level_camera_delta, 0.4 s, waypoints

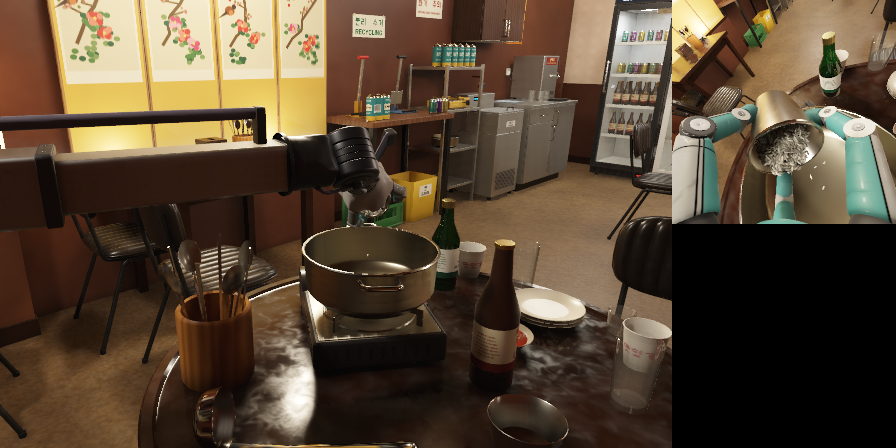R 67 249 917, 19 47 86, 50 71 -50, 54, tips 0 -39 146, 27 18 145, -28 17 145. Camera 513, 0 31 95, 100 0 0

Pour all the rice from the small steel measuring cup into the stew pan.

R499489500512502533485t500532487i468479481m533480480
